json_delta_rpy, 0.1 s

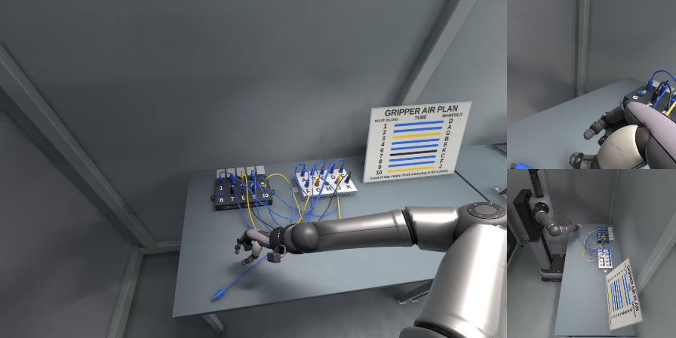R 358 0 103, -33 59 -74, 88 47 -2, 11, tips 12 23 104, 13 56 105, 6 37 63, -8 34 55. Base. Camera 131 -11 680, 69 -7 -72, -11 -99 0

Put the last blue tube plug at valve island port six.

{"arm": {"position": {"x": -5.6, "y": 5.4, "z": -11.2}, "rotation": {"roll": 0.3, "pitch": 0.2, "yaw": 0.9}}}
